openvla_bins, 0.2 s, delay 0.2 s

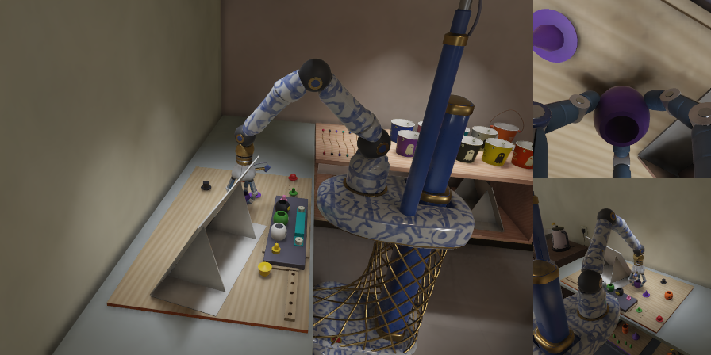R -89 75 1400, -6 88 47, -20 45 -87, 48, tips 0 -32 146, 28 16 146, -27 15 146. Base. Camera 787, 6 -88 -47

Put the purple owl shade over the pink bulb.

140 115 123 126 168 148 59 128 128 128 128 128 128 128 128 128 128 128 128
